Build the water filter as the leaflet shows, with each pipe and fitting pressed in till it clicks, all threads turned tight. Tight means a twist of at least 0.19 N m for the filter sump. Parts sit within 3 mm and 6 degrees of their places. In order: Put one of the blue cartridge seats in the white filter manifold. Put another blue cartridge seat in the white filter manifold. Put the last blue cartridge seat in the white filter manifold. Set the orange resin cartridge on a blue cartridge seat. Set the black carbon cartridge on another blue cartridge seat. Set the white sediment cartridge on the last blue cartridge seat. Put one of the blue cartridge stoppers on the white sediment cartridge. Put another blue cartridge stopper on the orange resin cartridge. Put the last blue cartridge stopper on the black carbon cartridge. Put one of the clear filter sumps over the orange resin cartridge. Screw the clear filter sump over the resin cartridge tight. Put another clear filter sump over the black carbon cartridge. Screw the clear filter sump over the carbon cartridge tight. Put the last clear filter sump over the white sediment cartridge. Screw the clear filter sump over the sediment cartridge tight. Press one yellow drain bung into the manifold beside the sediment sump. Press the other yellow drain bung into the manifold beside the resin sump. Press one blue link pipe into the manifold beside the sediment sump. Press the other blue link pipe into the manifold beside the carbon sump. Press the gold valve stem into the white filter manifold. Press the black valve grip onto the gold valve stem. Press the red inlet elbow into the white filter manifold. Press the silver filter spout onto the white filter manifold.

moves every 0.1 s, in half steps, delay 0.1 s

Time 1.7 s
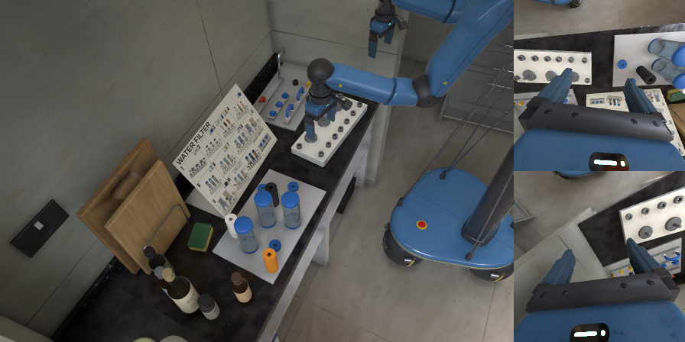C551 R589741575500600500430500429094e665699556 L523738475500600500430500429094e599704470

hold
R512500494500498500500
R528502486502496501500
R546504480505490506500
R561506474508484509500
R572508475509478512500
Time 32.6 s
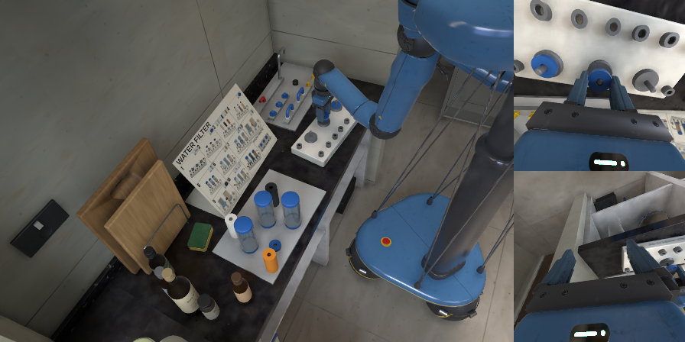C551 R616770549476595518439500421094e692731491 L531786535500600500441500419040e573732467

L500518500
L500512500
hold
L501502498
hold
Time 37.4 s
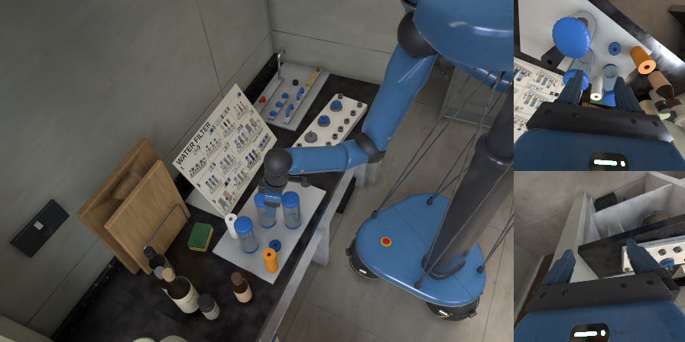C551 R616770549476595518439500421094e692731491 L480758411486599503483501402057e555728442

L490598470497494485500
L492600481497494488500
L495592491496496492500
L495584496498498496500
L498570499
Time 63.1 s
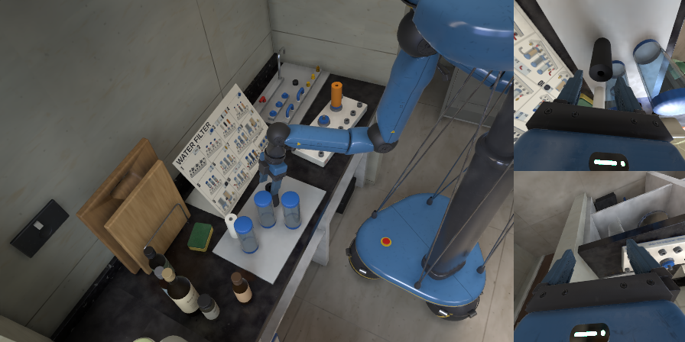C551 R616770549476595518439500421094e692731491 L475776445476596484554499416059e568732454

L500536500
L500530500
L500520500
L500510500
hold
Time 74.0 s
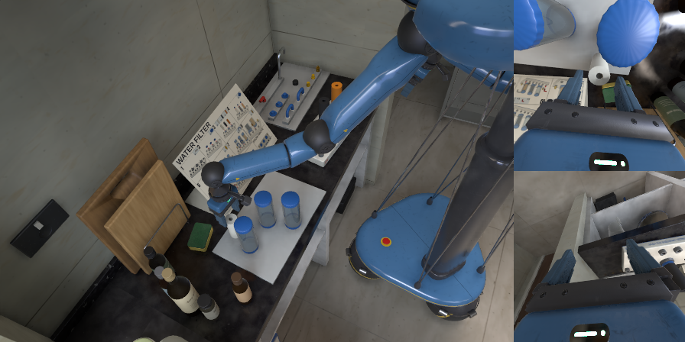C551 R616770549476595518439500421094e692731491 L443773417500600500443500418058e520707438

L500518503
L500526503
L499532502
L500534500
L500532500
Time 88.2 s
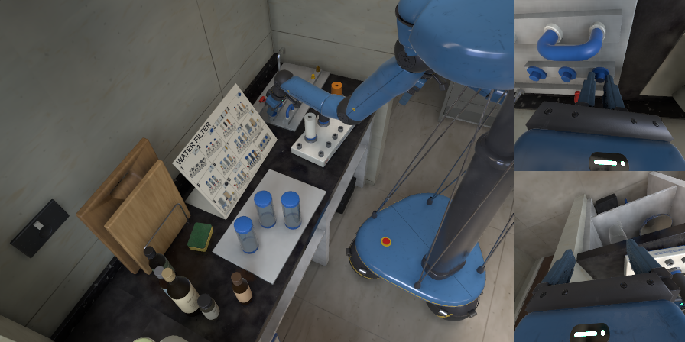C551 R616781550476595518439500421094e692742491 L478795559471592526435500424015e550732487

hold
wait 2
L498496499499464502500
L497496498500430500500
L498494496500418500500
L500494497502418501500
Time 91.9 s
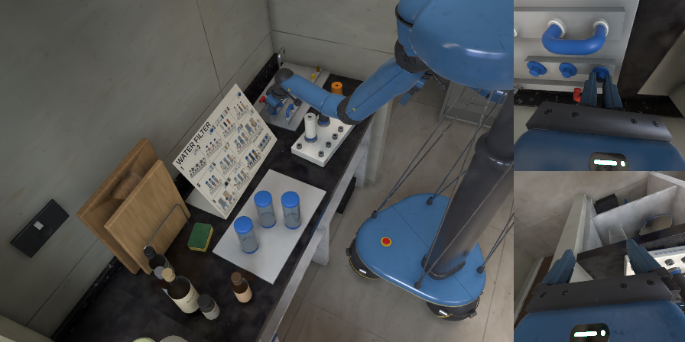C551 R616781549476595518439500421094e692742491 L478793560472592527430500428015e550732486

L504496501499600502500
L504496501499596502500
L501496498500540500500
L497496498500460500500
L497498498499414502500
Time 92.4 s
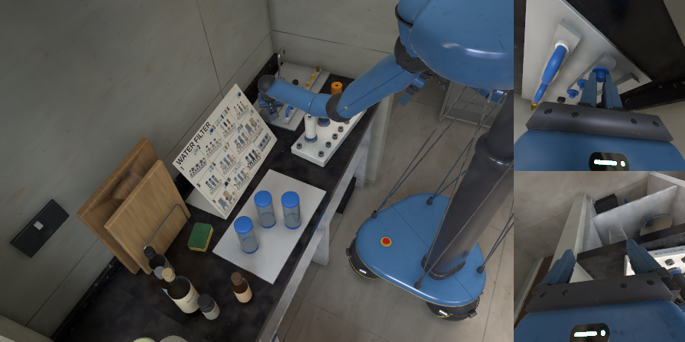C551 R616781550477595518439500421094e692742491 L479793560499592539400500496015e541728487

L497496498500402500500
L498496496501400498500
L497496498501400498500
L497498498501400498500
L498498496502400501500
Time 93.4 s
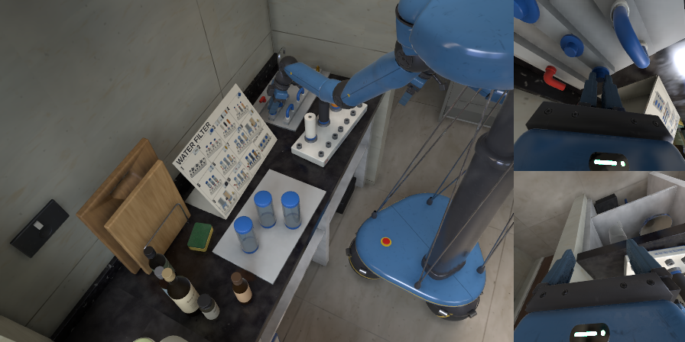C551 R616781550476595518439500421094e692742491 L477792558461592491521499402015e547724500

hold
L502498501500542500500
L501496506500584500500
L504496505500600500500
L504496505499600502500
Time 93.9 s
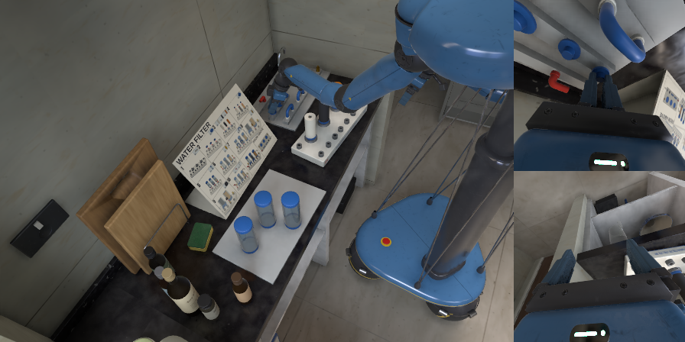C551 R616781550476595518439500421094e692742491 L477792559461592503493501400015e549728494

L503498502499600502500
L503500502499600502500
L504500505500598500500
L505500504500598500500
L504498501500600500500
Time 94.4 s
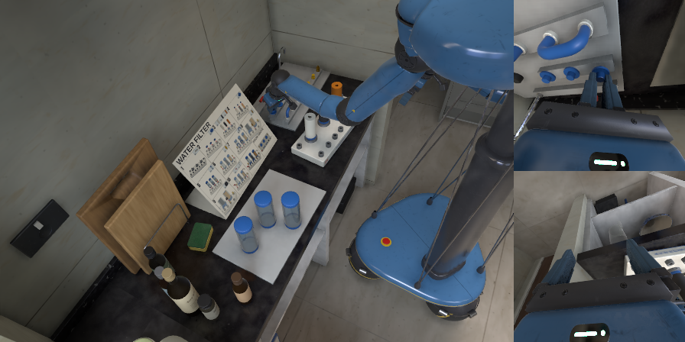C551 R616781549476595518439500421094e692742491 L478792560479592533415500447015e548732485

L506498499500588500500
L501498498500522500500
L498498499499454502500
L498498499499424502500
L498498499500418500500
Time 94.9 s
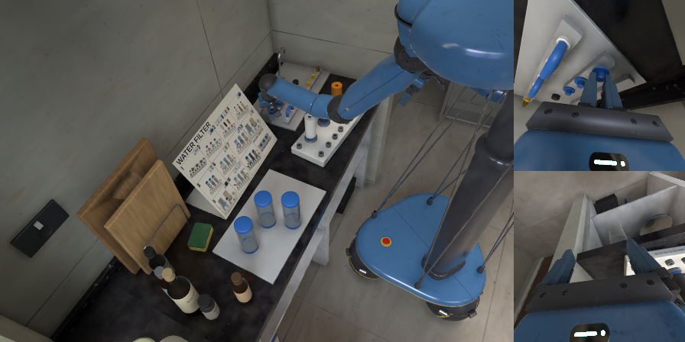C551 R616781550477595518439500421094e692742491 L479792560496592539401500489015e544730486

L497498498500418500500
L495496496500424500500
L497498498500452500500
hold
hold
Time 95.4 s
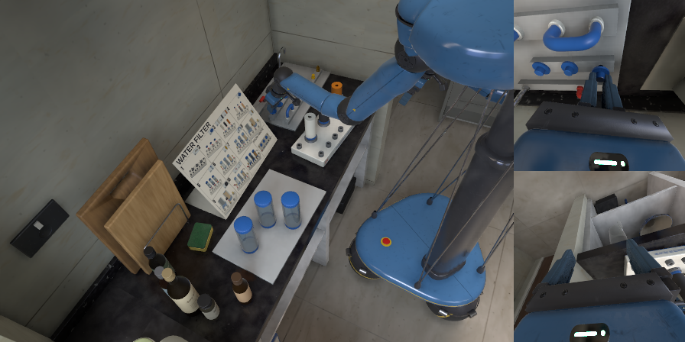C551 R616781550476595518439500421094e692742491 L478791559471592526434500425015e550732486

L500498500500500500500
hold
L500498500
L500490500
L501480498
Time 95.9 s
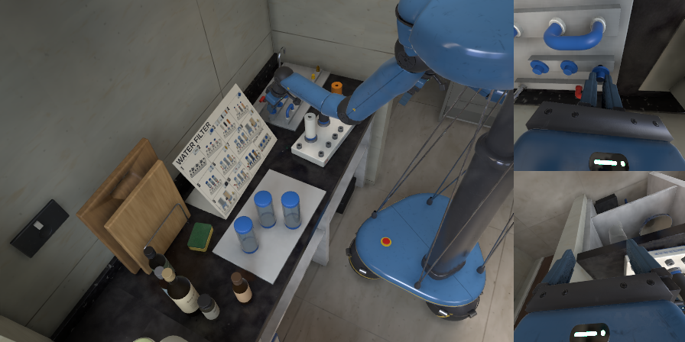C551 R616781549476595518439500421094e692742491 L478791559470592525435500424015e550732487

L506472492
L515466484
L525460471
L535456461
L544450450
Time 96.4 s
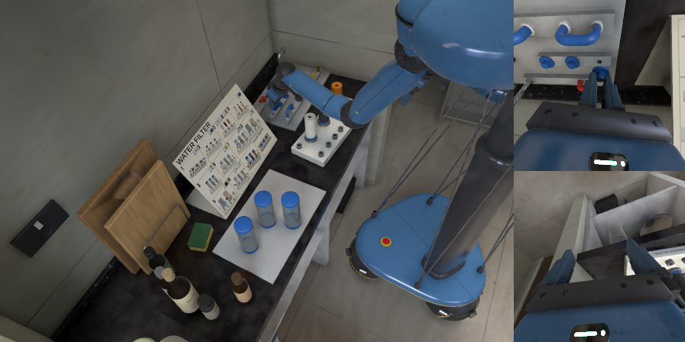C551 R616781550477595518439500421094e692742491 L481783556470592525435500424015e553735483

L550446442500502500500
L552444439
L555444439
L555446439
L555448439
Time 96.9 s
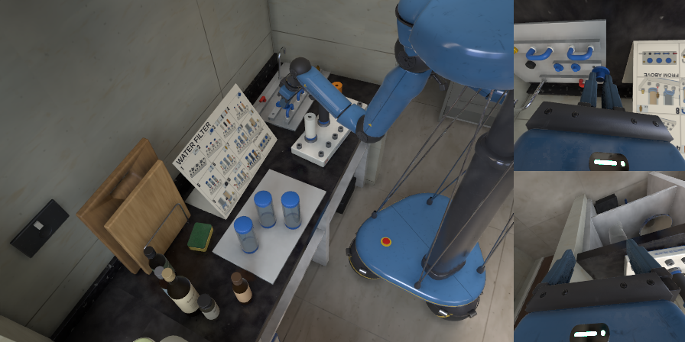C551 R616781549476595518439500421094e692742491 L493769542470592526434500425015e564741471

L555448436498502499500
L555452436
L553462442
L548476448
L539494457
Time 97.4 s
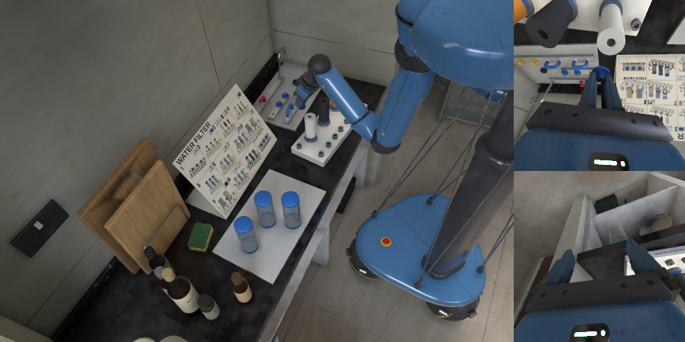C551 R616781550476595518439500421094e692742491 L508755525470592526433500425015e574744461

L527508468
L512512484500502500500
L504510495
hold
hold
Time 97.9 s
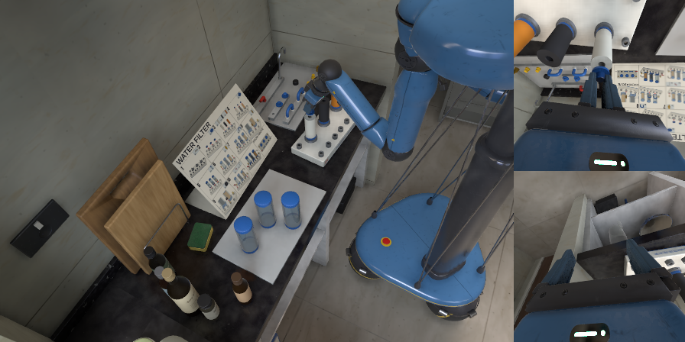C551 R616781549476595518439500421094e692742491 L515755516471592526433500426015e581744454

hold
L500500500
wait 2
L497504500
L496510502500498500500
L499514502
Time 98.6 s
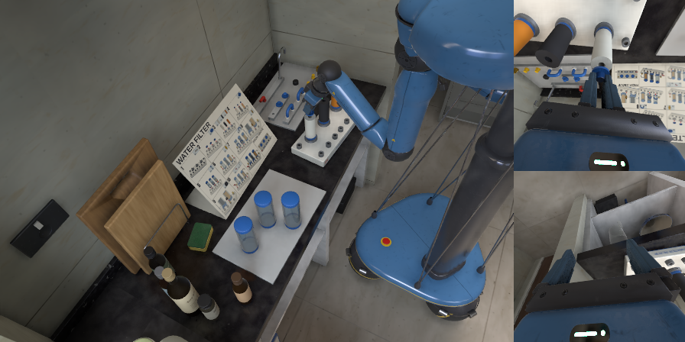C551 R616781549476595518439500421094e692742491 L515756516471592526433500426015e581744454

L500518500
L500518500
L501518498
hold
L500504500
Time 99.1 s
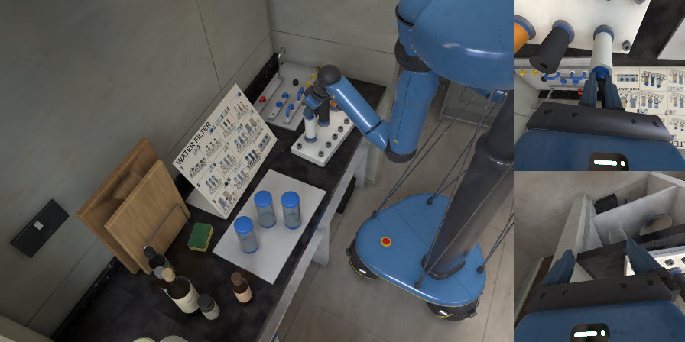C551 R616781549476595518439500421094e692742491 L515761517470592526433500425015e583744452

hold
hold
L500504500501500498513
hold
hold
hold
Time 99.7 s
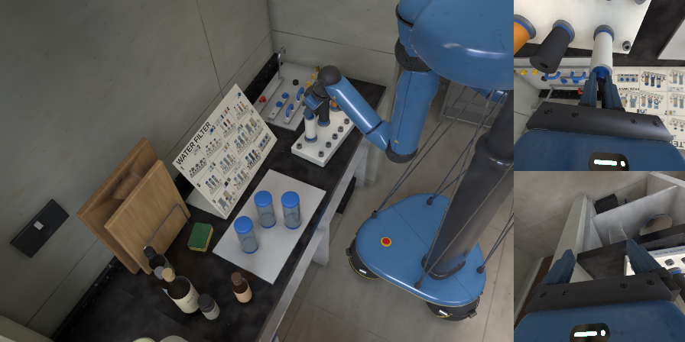C551 R616781549476595518439500421094e692742491 L515761516470592527433500425015e583744452

hold
hold
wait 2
L497486500
L496472502
L489474514500502500500
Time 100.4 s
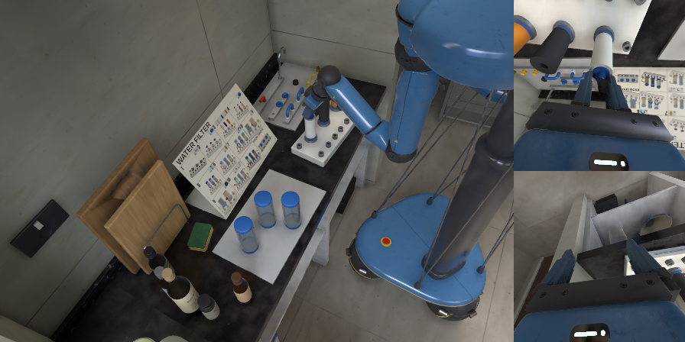C551 R616781549476595518439500421094e692742491 L515760517471592527433500425028e583744452

L479488527
L468504544500504500500
L462520559499506502503
L458534571500508500500
L457542578500508500500
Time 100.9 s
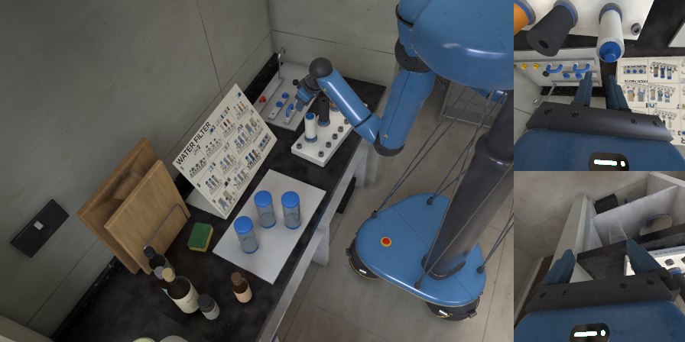C551 R616781549476595518439500421094e692742491 L509758524471592527431500427028e575744461

L459544579500506500500
L460544581500506500500
L460546581502508501500
L460546581502508501500
L460546581500508500500
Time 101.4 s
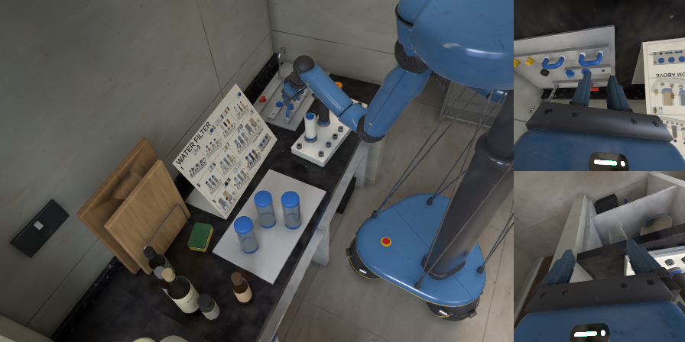C551 R616781550476595518439500421094e692742491 L497771548474592528426500432031e563740474

L462546582500508500500
L465544574502506501500
L471540564502504501500
L479536547502504501500
L485530532
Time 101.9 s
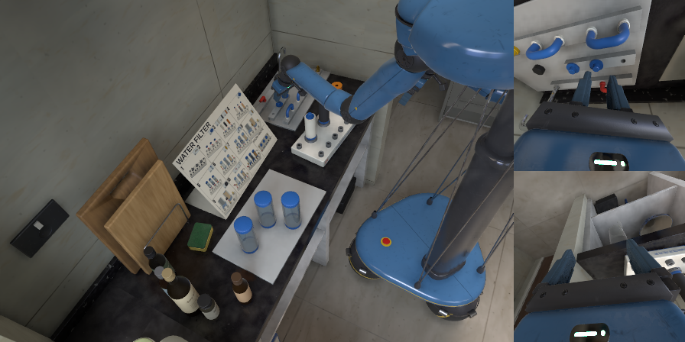C551 R616781550476595518439500421094e692742491 L487784569476592530422500437031e552732489

L493520515
L498510503
hold
hold
hold
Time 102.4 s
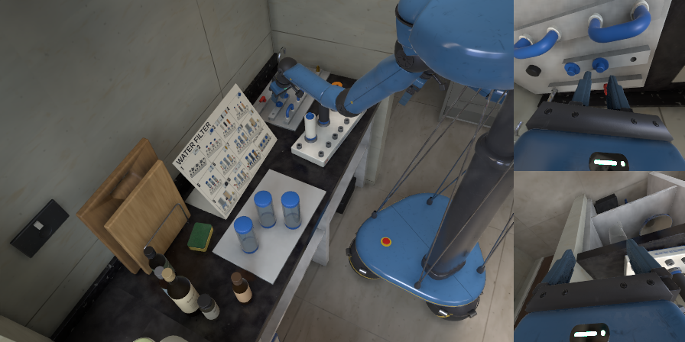C551 R616781549476595518439500421094e692742491 L485789573476592530422500438031e550729493

L502508501500502500500
L504516501
L503520500
L500520500
L500516500
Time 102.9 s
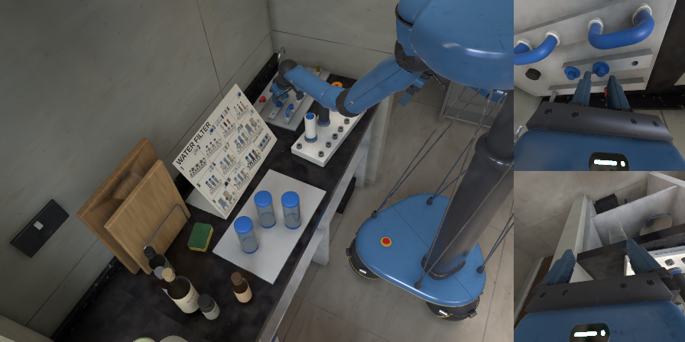C551 R616781550476595518439500421094e692742491 L486792573476592531421500439031e550729493

L500512500
L500506500
hold
hold
L500500500500500500469
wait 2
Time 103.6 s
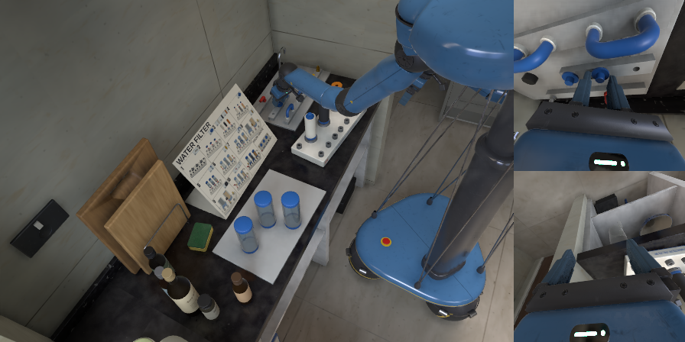C551 R616781550476595518439500421094e692742491 L485795573476592531421500439031e549729493

hold
hold
hold
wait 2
L500496497500464500500
L498494496500426500500
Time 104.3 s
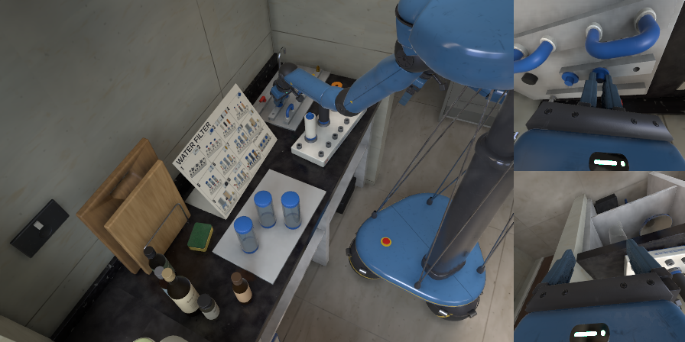C551 R616781550476595518439500421094e692742491 L485795573476592531421500439015e549729493

L498494496500414500500
L498494496500414500500
L498494496501414498500
L500494497503428500500
L500494500502494501500
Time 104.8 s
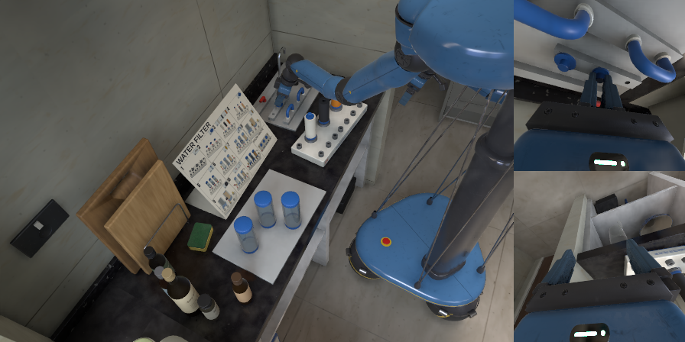C551 R616781550476595518439500421094e692742491 L485794572462592505485499401015e549723503

L502494504500564500500
L503494502500594500500
L503494502500596500500
L505496504500594500500
L505496504500594500500
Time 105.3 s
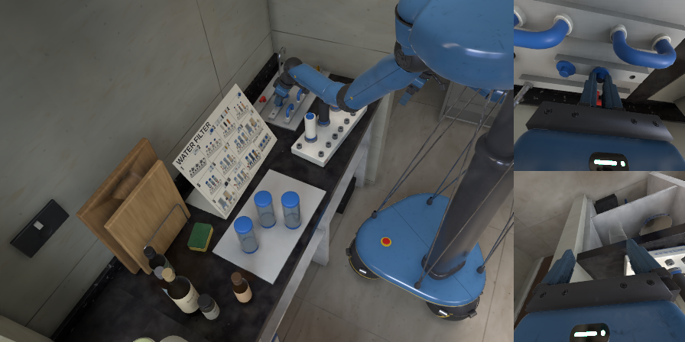C551 R616781549476595518439500421094e692742491 L485794573468592522443500418015e550728496

L505494504502596501500
L505496504502598501500
L506496502499600502500
L506496499499602502500
L504494498500556500500
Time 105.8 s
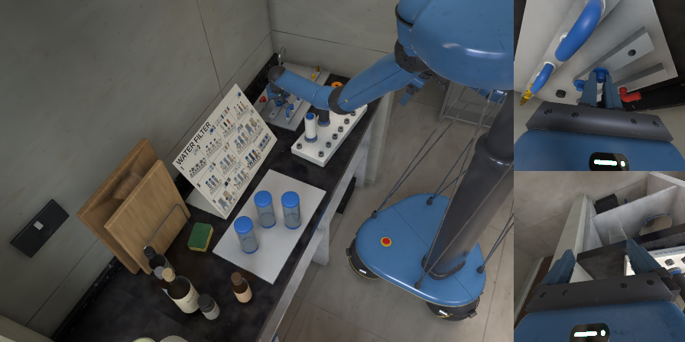C551 R616781549476595518439500421094e692742491 L486794573499592539400500496015e542725494

L500496500500474500500
L497496500499418502500
L497494498502402501500
L497494498502400501500
L494496498502402501500
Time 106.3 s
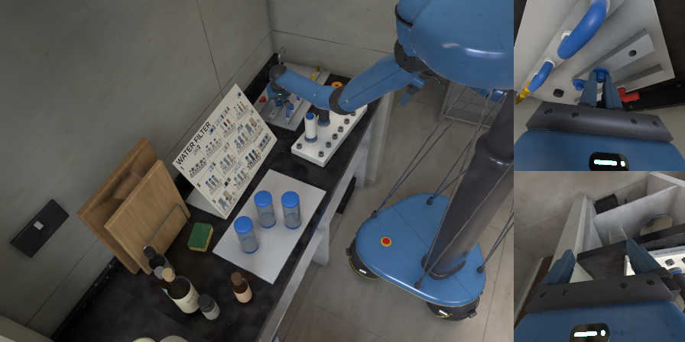C551 R616781550477595518439500421094e692742491 L486794573493592537402500482015e546728493

L494496498500404500500
L495496496501404498500
L498496496502402501500
L498496496502398501500
L500496497502418501500
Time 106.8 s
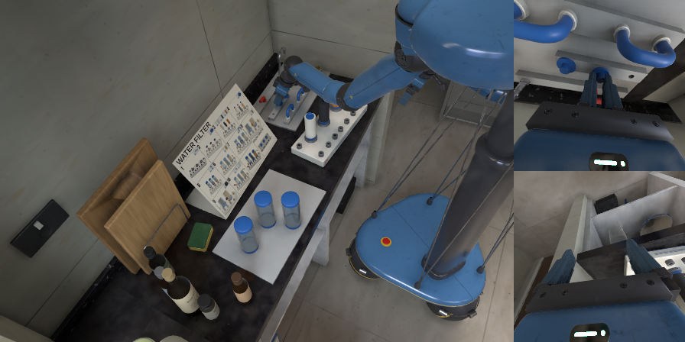C551 R616781550477595518439500421094e692742491 L485793572464592513464499407015e551726499

L500496500501492498500
L502496504501566498500
L503496502500596500500
L503496502500600503500
L505496504499598502500
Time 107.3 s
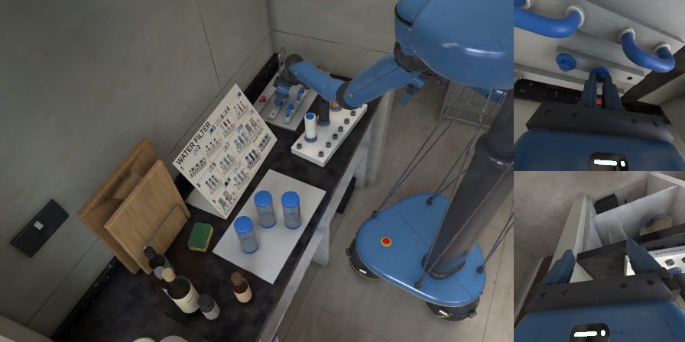C551 R616781550477595518439500421094e692742491 L485793572466592517456500410015e551727497

L505496504499594502500
L505496504500596500500
L506496502500598500500
L504496501499600502500
L506496499500600503500
